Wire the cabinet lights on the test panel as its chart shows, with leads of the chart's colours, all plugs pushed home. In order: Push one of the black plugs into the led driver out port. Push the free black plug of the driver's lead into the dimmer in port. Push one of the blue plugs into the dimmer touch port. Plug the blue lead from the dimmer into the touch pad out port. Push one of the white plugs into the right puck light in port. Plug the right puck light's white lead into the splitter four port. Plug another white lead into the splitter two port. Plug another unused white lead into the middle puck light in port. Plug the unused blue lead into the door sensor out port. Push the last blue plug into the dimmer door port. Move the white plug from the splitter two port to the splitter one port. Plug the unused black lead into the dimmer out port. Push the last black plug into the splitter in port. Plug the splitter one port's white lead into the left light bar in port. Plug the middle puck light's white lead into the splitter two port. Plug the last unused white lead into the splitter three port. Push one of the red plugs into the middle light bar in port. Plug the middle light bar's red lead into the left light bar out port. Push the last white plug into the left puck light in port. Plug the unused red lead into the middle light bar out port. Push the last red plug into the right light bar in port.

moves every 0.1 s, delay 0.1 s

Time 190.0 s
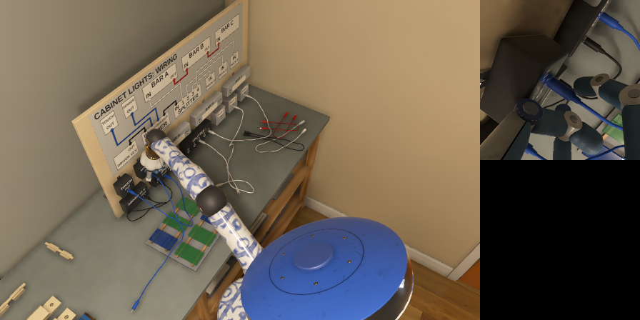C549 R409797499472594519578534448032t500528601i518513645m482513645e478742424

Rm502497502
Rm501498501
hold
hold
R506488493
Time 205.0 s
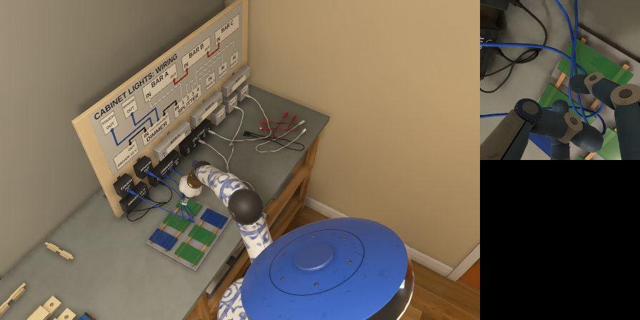C549 R443809479462589525575546452029t500529603i517510647m484510647e504715401

hold
B500497500
R500500500 B500491500
B500483500
B500476499
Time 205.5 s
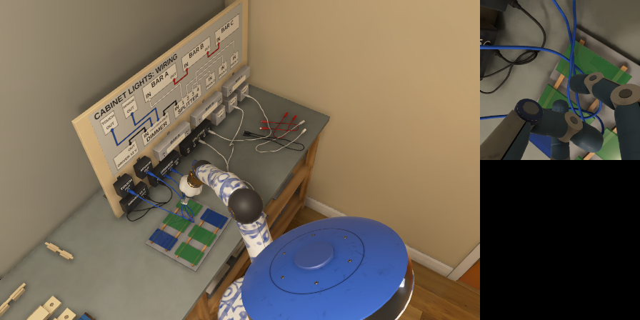C549 R444809480462589525575545452029t500529603i517510647m484510647e504715402

B500470499
B500464500
B500458500
B501452499
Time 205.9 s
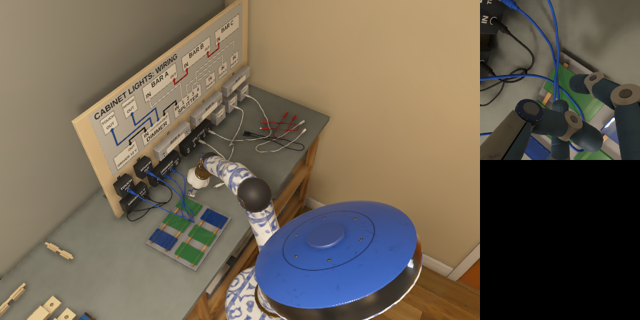C549 R452809492462589525575545452029t500529603i517510647m484510647e514715416

B501448499
B500445499
B500442499
B500440499
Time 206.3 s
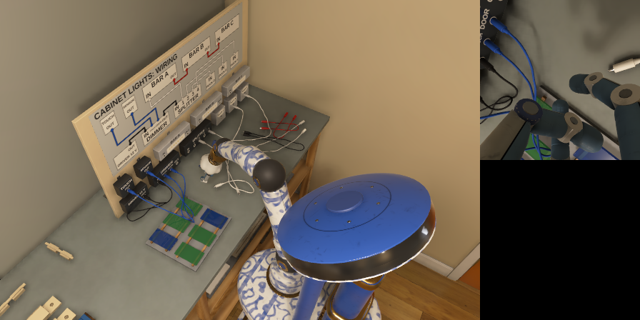C549 R465809511462589525575545452029t500529603i517510647m484510647e527715436

B500439499
B500439499
B500439499
B501440499
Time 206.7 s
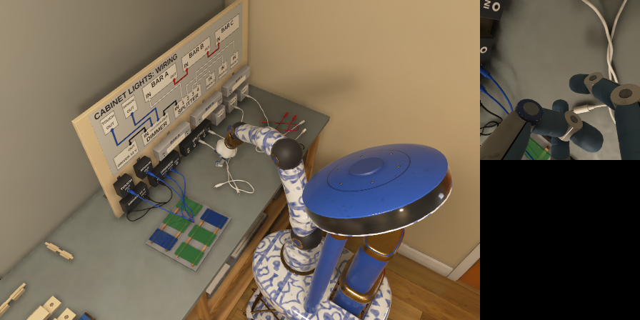C549 R480809533462589525575545452029t500529603i517510647m484510647e542715457

B501443499
B500445499
B500450499
B500454500
